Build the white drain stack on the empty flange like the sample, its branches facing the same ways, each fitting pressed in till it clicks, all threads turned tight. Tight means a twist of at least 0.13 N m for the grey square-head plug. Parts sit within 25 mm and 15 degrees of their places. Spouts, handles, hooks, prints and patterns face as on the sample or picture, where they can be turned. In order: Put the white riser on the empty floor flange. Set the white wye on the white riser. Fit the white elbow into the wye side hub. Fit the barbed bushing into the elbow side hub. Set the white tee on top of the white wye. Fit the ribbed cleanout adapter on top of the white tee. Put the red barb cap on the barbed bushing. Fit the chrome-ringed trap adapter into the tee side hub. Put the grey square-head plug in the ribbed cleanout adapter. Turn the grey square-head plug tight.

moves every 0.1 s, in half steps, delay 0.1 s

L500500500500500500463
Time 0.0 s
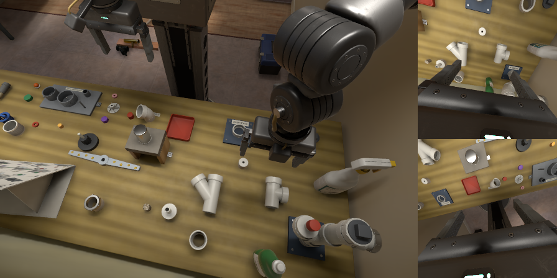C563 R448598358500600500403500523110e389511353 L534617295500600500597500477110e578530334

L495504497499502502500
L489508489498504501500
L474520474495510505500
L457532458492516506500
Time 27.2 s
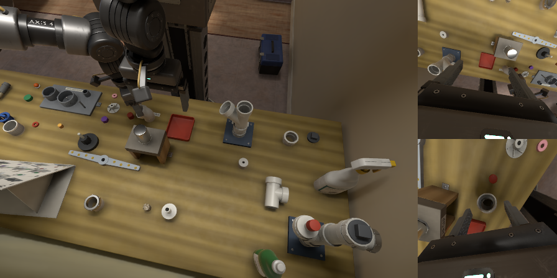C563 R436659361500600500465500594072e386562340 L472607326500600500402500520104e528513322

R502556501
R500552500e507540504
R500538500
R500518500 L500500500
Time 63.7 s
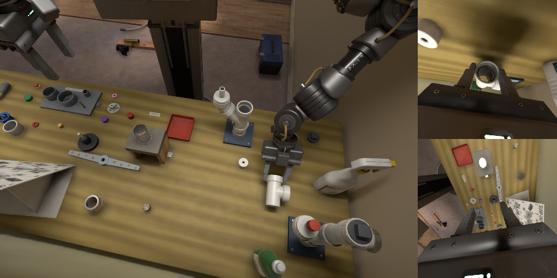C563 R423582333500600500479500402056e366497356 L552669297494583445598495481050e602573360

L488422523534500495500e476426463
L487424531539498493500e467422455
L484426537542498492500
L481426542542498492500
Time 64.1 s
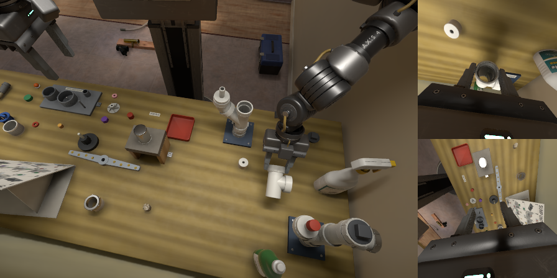C563 R423582333500600500479500402056e366497356 L549654302497594465598496480050e599560355

L480426546542498492500
L481424548542498492500
L478426549542498492500e452436467
L474428552542498492500e444428468
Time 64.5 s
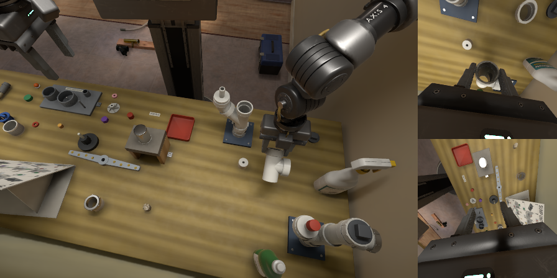C563 R423582333500600500479500402056e366497356 L546640311502600492598496480050e591548348

L472430553542498492500e439428470
L472430556542498492500e436426475
L472430556544498493500e431426477
L472432557542498492500e431430481
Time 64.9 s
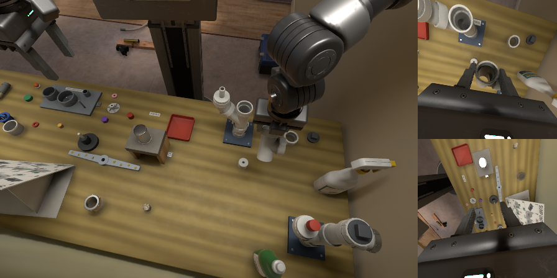C563 R423582333500600500479500402056e366497356 L541628320507598516598497480050e580534343

L469434558541498494500e427434484
L468438560541500494500e429446485
L468442560543498494500e432460484
L467450562544498493500e430470483
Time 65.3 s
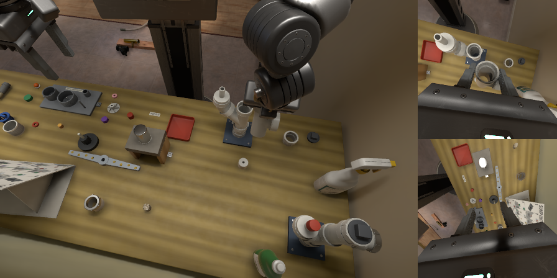C563 R423581333500600500479500402056e366497356 L534614333511588546598498480050e567522340

L465462561541498494500e431482481
L468486556541500494500e435506473
L474508548539498493500e442532464
L485524530532498494500e448538465
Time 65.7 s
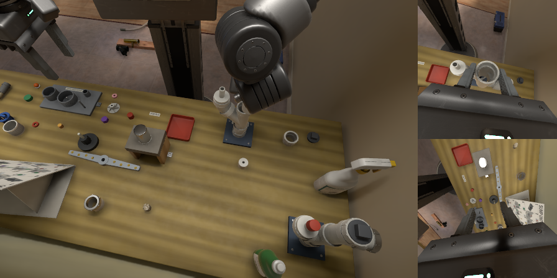C563 R423582333500600500479500402056e366497356 L529608343514574565598499480050e555518336

L493524514521498497500e458528477
L500516504512500499500e470512488
Le482500496
L501500503
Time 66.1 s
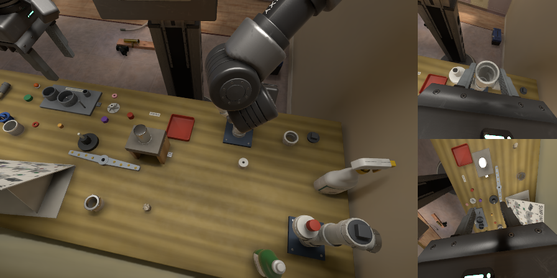C563 R423582332500600500479500402056e366497356 L527612347515561578598500481050e546524331

hold
hold
hold
L501506498
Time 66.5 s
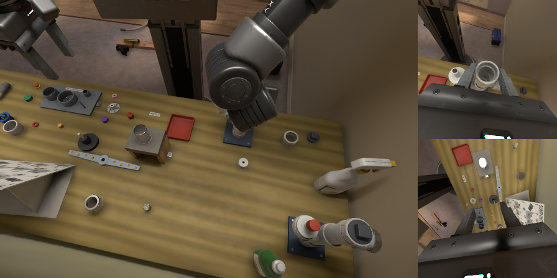C563 R423582333500600500479500402056e366497356 L527612347516561577598499481050e545524331

L500514500
L500518500
L500518500
L500518500
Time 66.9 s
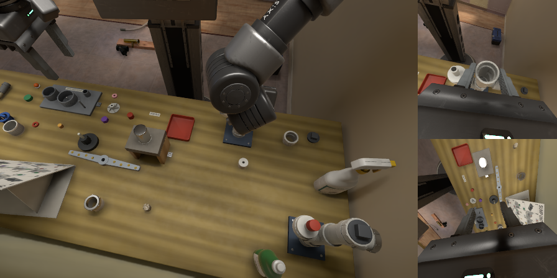C563 R423582333500600500479500402056e366497356 L527615347516561577598499481050e545525330

L500518500
L500512500
hold
hold
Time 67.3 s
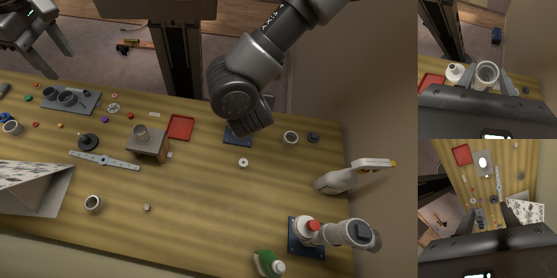C563 R423582333500600500479500402056e366497356 L527618347516561577598499481050e545528329

hold
L499508502
L499516502
L501520503
L502522501
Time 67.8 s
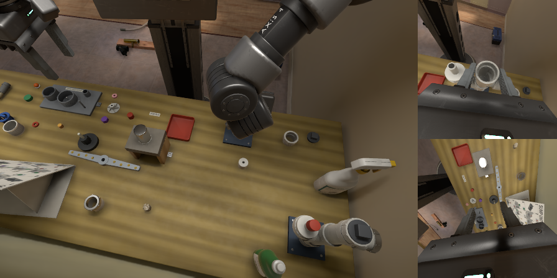C563 R423581333500600500479500402056e366497356 L527619347515561578598499481050e546529328

L503526504
L503528504499500502500
hold
hold
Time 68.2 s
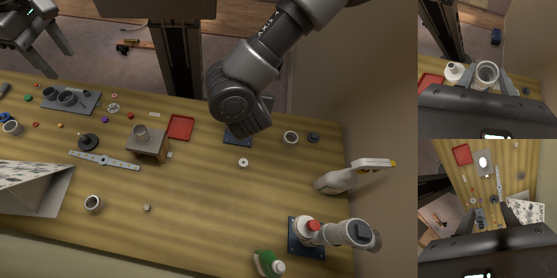C563 R423582333500600500479500402056e366497356 L527620347516560578598498481050e545530328

L501520503
L502514501
L500510500
L500506500
L500504500
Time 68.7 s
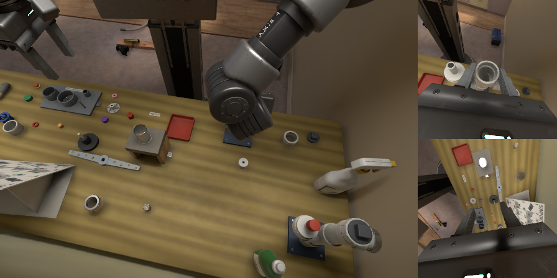C563 R423582333500600500479500402056e366497356 L527620347516560578598499481050e545530328

hold
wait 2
L500500500500500500500
hold
hold
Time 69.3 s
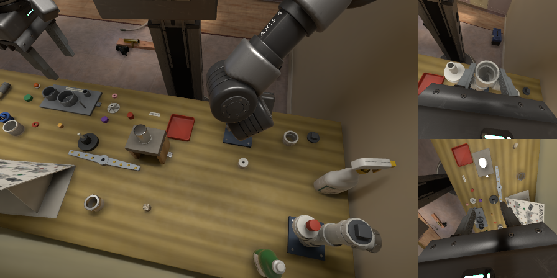C563 R423581333500600500479500402056e366497356 L527620347516560578598499481050e545530328

hold
L500500500500500500522
hold
hold
hold
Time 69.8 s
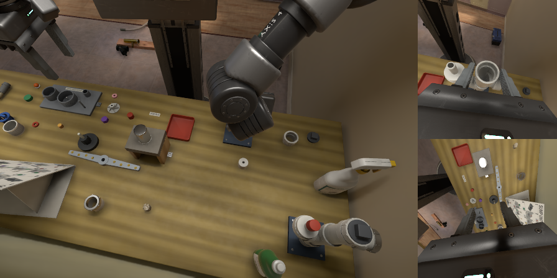C563 R423581333500600500479500402056e366497356 L527620347516560578598499481062e545530328

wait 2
L500498500
R500500500 L498490495497500501500
L496476485
L495452473496502503500
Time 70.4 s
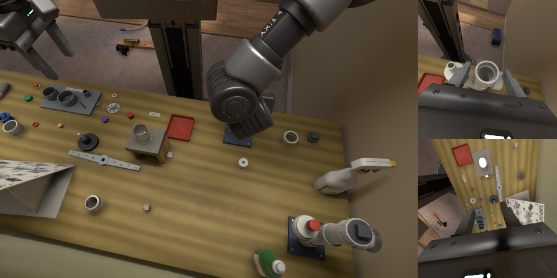C563 R423581333500600500479500402056e366497356 L527619347515561578598499481072e545530328

L508438466496504504500
L540440460487512509500
L575460461479518514500
L601492467475524514500e573470534
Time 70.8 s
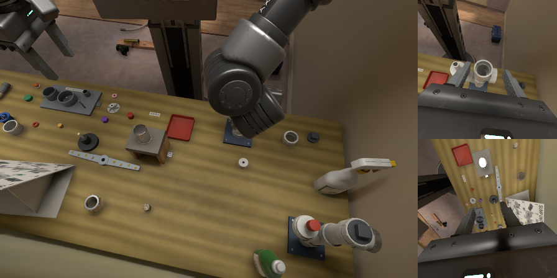C563 R423582333500600500479500402056e366497356 L529609340516565575598502478072e542520332

L609528478475524514500e594502526
L605558483478524514500e598526522
L592578485479522512500e591538518
L576592491479522510500e580548515
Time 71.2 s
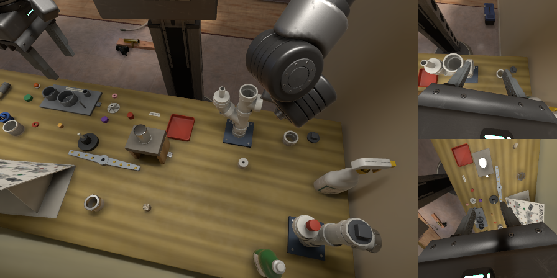C563 R423581333500600500479500402056e366497356 L549612335519578560592507462072e559518338

L563602494478524509500e574558512
L552608499479524507500e568566511
L543612499479522507500e564582510
L536616500480522508500e562596510
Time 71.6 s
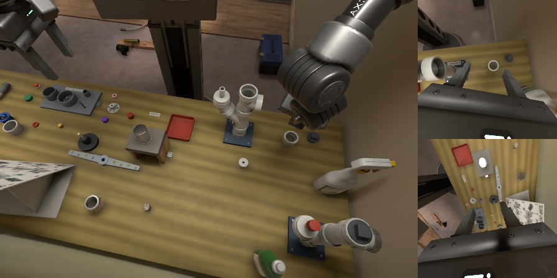C563 R423581333500600500479500402056e366497356 L562628334521585548586507449072e573529340

L527614500481522506500e561598517
L518604500482520505500e545590513
L511584501485516504500e535576515
L504558500489510504500e522550511
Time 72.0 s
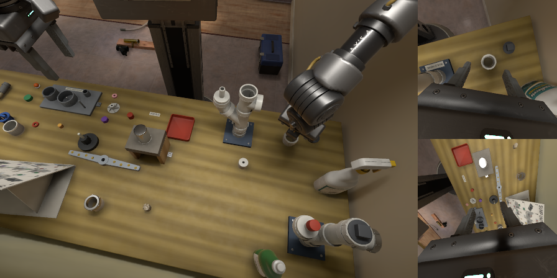C563 R423582333500600500479500402056e366497356 L569653334523592532576503435072e584547342

L502536501493506501500e514532507
L500514500e509512504
hold
L499502502
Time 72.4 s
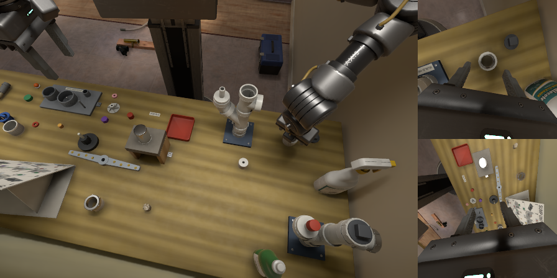C563 R423581333500600500479500402056e366497356 L569661333524594525573500431072e587555344

hold
L500500500
hold
hold
L501508503499502502500
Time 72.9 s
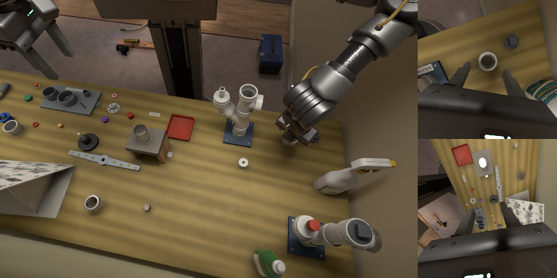C563 R423581333500600500479500402056e366497356 L569662334524594525573500431072e587555344

L504520506
L510538512e512536508
L513552513e513550513
L515550514e511546510
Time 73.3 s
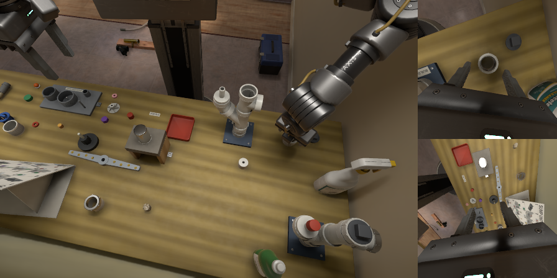C563 R423581333500600500479500402056e366497356 L570667335523594525572500431072e588558344

L511538510e503526504
L504520504
L501508503
hold
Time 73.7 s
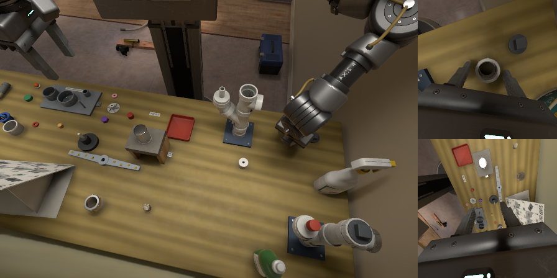C563 R423581333500600500479500402056e366497356 L572673337523594525572500431072e589565345

hold
hold
L499500502500500500465
hold
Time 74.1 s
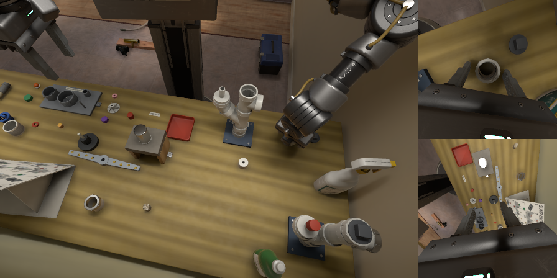C563 R423581333500600500479500402056e366497356 L572673337523594525572500431072e589565346

hold
hold
hold
hold
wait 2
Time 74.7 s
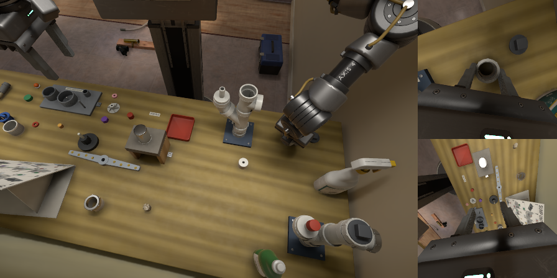C563 R423582333500600500479500402056e366497356 L572673337523594525572500431048e589565346

L500488500
L500474500
L500448500
L500426500
L496402500500502500500
